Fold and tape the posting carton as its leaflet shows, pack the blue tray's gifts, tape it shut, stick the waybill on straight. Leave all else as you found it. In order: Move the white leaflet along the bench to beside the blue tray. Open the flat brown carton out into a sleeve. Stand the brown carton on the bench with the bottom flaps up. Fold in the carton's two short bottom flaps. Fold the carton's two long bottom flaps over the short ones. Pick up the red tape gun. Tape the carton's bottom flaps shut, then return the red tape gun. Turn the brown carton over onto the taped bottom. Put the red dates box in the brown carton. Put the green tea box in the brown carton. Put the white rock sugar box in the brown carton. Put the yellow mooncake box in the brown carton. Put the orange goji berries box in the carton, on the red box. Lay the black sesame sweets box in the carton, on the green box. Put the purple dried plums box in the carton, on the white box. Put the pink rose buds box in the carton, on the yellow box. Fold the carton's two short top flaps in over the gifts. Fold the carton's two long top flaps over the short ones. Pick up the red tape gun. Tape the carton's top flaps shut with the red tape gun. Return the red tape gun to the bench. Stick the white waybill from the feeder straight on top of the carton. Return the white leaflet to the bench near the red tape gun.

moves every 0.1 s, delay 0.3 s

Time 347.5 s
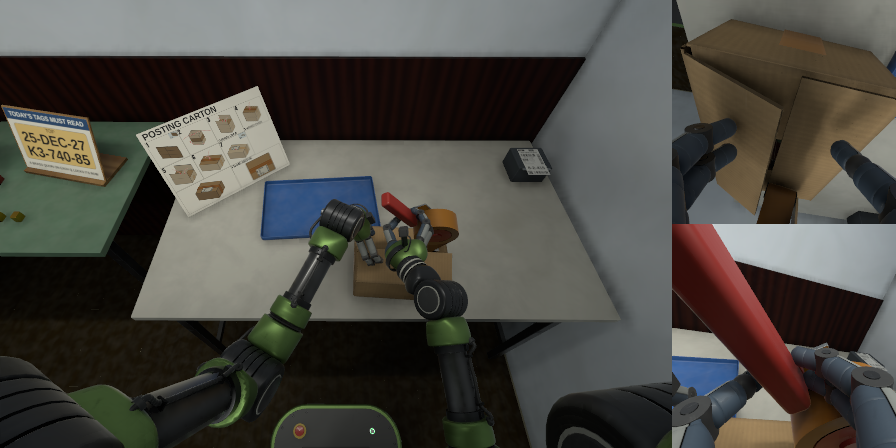C555 R543655363520511597593467485018t500483645i512514646m488522647e557655221 L526689364542591496495506600079t500549645i512452647m488453647e461652274 E500555

Li500501500
hold
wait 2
R494501499500500500500i500491496 L495490520499498497500t500495500i500500499m500505500
R488502500 L490480539498496495500i500499500
R484503501500500499500 L488474551497495495500t500495500i500501500
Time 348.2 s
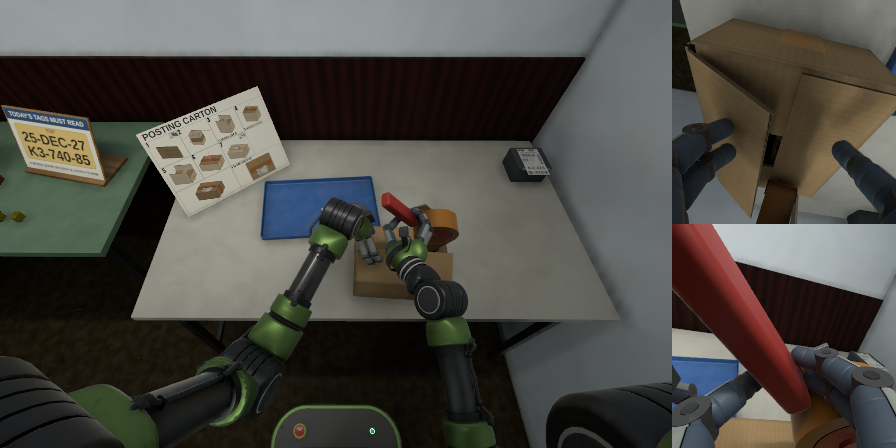C555 R543655363520511597593467485018t500483645i512514646m488522647e557655221 L526688364542591496495506600080t500549645i512451647m488453647e461651274 E500555

R483503501 L489475548496496497500t500495500i500501501m500505500
R483502501499500499500 L491477540495497500500t500495500i500501500m500505500
R483502500 L494478532495498502500t500495500m500505500
R483502499500500499500 L496479524494499504500t500495500m500505500
R483502499 L498481518494500505500t500495500m500505500
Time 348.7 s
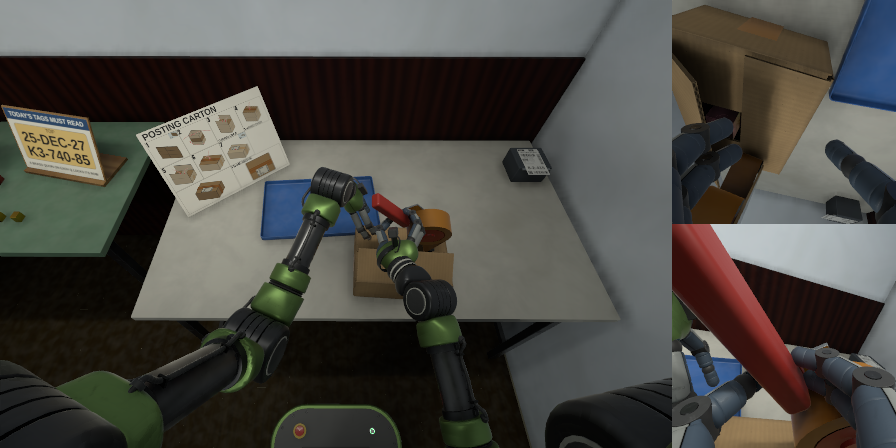C555 R538656363521511597592464484018t500483645i512514645m488522647e559655222 L522680381547588494491511599071t500542645i512450647m488459647e464646286 E500555

R482502500500500499500 L500483513494500506500t500495500m500505500
R482502501t500520491i500492498 L502485509493501507500t500495500m500505500
R481502500500500499500 L503485505493501507500t500495500m500505500
R481502500500499499500 L504486502493501508500t500495500m500505500
R480503500500499499500 L504487499493502508500t500495500m500506500
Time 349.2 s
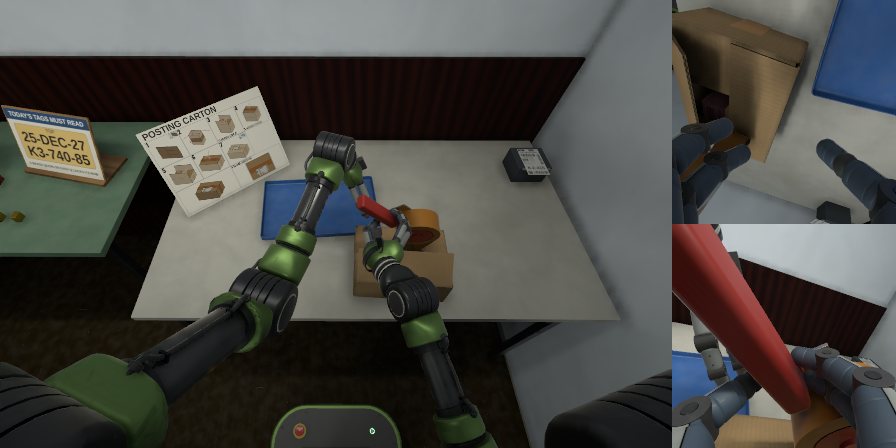C555 R530657364521510597590460484018t500483645i512514645m488522647e561656226 L521671391540590485489521597059t500534646i512450646m488466647e469633303 E500555

R480503500500500499500 L504488498493502508500t500495500m500506500
R479504500500500498500 L504489497493502508500t500495500m500506500
R478504500500500498500 L504490496493502507500t500495500m500506500
R477504501500500498500 L503491495494503507500t500495500m500506500
R477505501499500498500 L503492494495503507500t500495500m500506500
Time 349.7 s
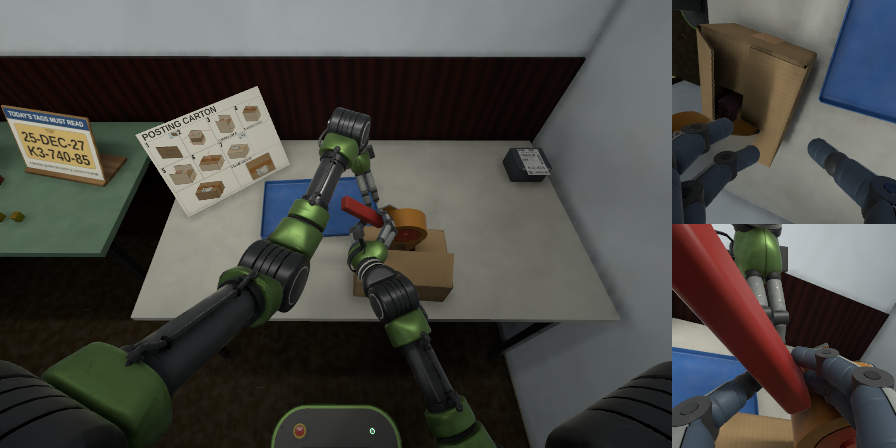C555 R522658364522510597589457485018t500483645i512514646m488522647e561657229 L522666391530592475488530595049t500528646i512450646m488474647e473625309 E500555

R477504500499500498500 L503494494495503506500t500495500m500506500
R477504500500499498500 L504495493495502506500t500495500m500506500
R477504500500499498500 L503497494496502505500t500495500m500506500
R477504501500500498500 L504499494497503505500t500495500m500506500
R478505500499500498500 L504500495498503504500t500495500m500506500
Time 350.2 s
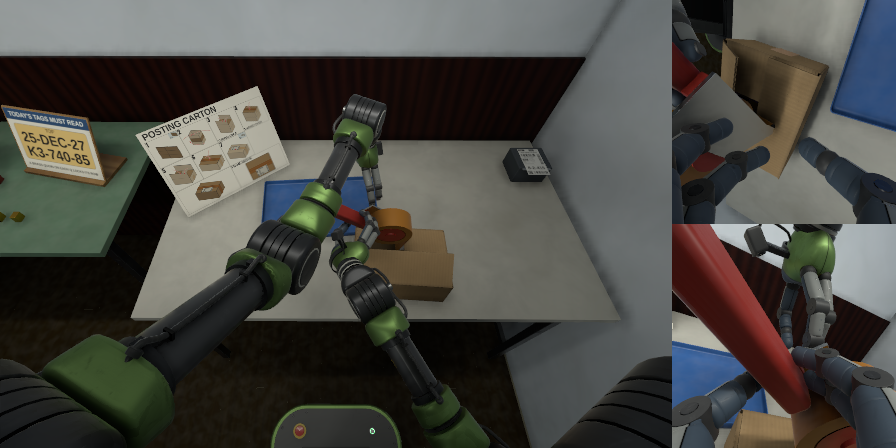C555 R512661365522509597585450485018t500483645i512514646m488522647e560657235 L524663389518592465488538592036t500519646i512450646m488483647e479615315 E500555

R478504500500500498500 L505502494498503504500t500495500m500506499
R478504500500500498500 L505504494498503503500t500495500m500506499
R477504501500500498500 L506506494499503503500t500495500m500506500
R477504501500500499500 L506508494500503503500t500495500
R477504500500499498500 L508509494501503503500t500495500
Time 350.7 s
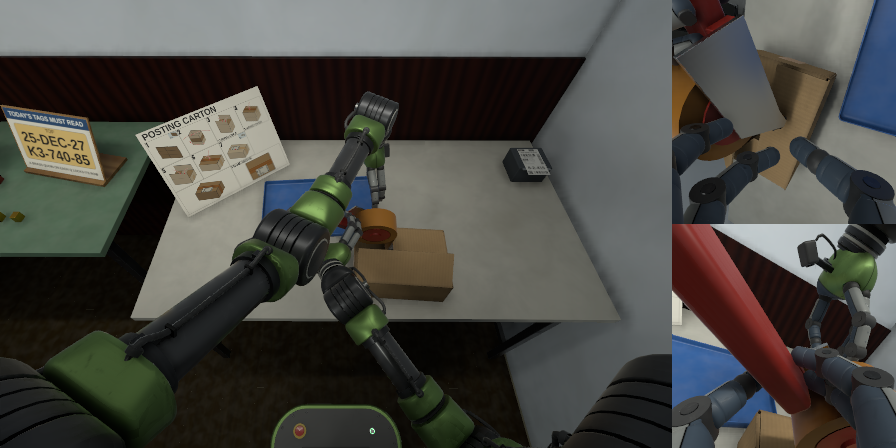C555 R503662365523508597582445485018t500483645i512514646m488522647e558658240 L526663386511591460489541591025t500513646i512450646m488491647e482612316 E500555

R478504500500499498500 L509511493501504503500t500495498i500506500m500504498
R478504500499500498500 L510512492501504502500t500498500i500504500m500501500
R478504501499500498500 L511513491502504502500t500499500i500506500
R478504501500500498500 L513514490503504502500i500505500
R478504501500500498500 L514516489503504502500i500505500
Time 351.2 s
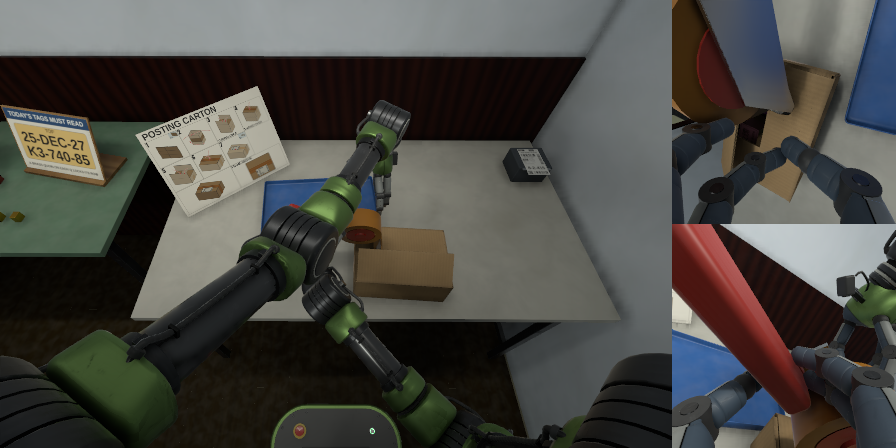C555 R492665366523507597579440485018t500483645i512514646m488522647e552658247 L530668384504592460493540591014t500506645i512454646m488496646e486609315 E500555

R478504500500500498500 L515516488503504502500i500505500
R478504500500499498500 L516517486504505502500i500505500
R479504500499499497500 L517517485504505502500i500505500
R481505500499500494500 L518517484504505502500i500505500
R482505500498500492500 L519516484504504501500i500505500
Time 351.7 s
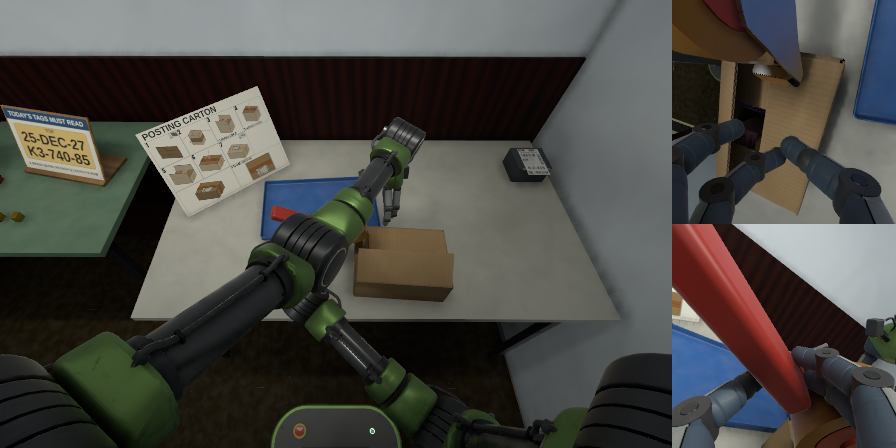C555 R482667367524505597575435485018t500483645i512514646m488522647e546657252 L536676379498593464498536593011t500506646i512461646m488495647e490611311 E500555

R485506500498499488500 L519515483505504501500i500505500
R486507500497499485500 L519515482505504501500i500505500
R488510500496499482500 L519513481504504500500i500505500
R488510500496500480500 L518512481504503499500i500505500
R489512500496500478500 L516510482i500505500
